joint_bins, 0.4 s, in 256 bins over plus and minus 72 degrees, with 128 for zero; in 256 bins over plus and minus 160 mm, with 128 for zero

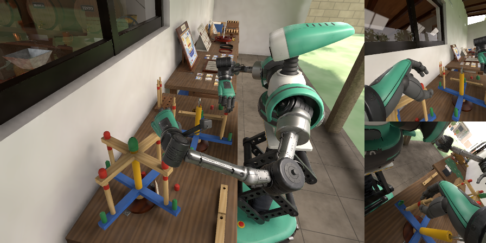R joints 83 29 -63 123 101 -77 -18, 285 59 253, 1 1 -100, -34 94 1, 10, tips 16 34 124, 24 60 125, 6 59 124, -10 43 56, -22 42 51. L joints 36 71 -1 77 142 -84 -33, 467 385 355, -1 -76 -65, -68 48 -56, 46, tips 15 -17 124, 24 -77 126, 6 -78 125, -10 -40 66, -22 -39 59. Torso joints 249. Base. Camera 317 978 774, 17 -81 -56, -98 -22 2

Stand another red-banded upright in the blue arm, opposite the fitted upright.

126 128 126 128 127 129 127 0 127 128 128 128 128 128 128 129 129 128 128 128 128 128 128 128 128 128 128 128 128 128 121 128 128 128 128 128 128 128 128 128 128 128 128 128 128 128 128 128 128 128
